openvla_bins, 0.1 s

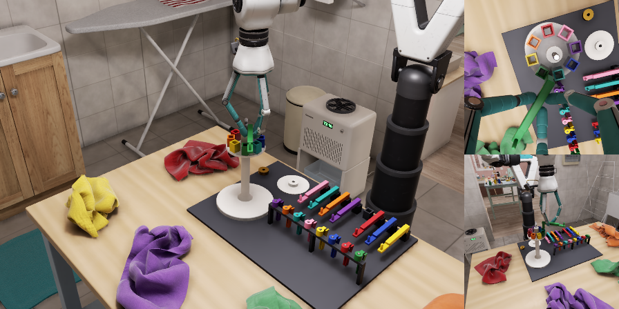R 45 -50 1092, 1 87 49, 100 2 -6, 12, tips 0 -14 199, 9 6 199, -10 6 198. Base. Camera 803, 0 -84 -54

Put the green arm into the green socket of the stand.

128 128 128 128 128 128 0 128 128 128 128 128 128 128 128 128 128 128 128
